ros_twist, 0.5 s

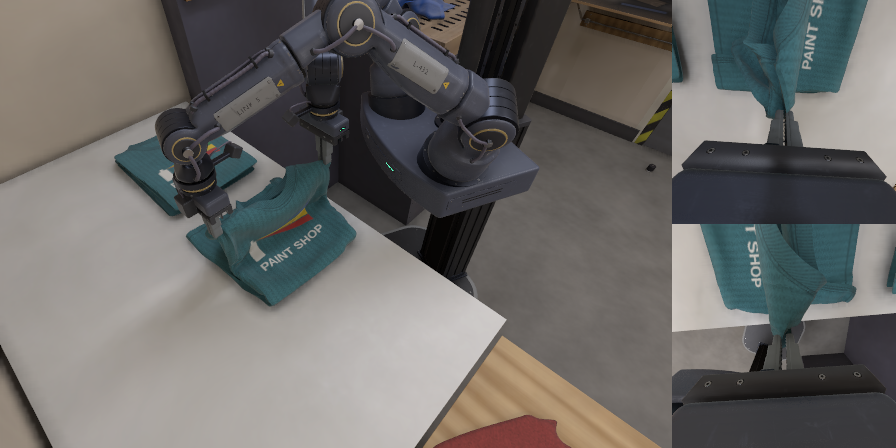R 340 22 165, 0 0 -100, 43 -91 0, 6. L 622 155 164, 0 0 -100, -42 91 0, 2. Base. Camera 582 713 756, -24 -62 -75, -93 36 0

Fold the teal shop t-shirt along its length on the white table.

right_twist: {linear: {x: 0.000, y: 0.001, z: 0.000}, angular: {x: 0.00, y: 0.00, z: 0.00}}
right_gripper: {position: 0.007}
left_twist: {linear: {x: 0.000, y: 0.001, z: 0.000}, angular: {x: 0.00, y: 0.00, z: 0.00}}
left_gripper: {position: 0.001}
cmd_vel: {linear: {x: -0.123, y: 0.254}, angular: {z: -0.002}}
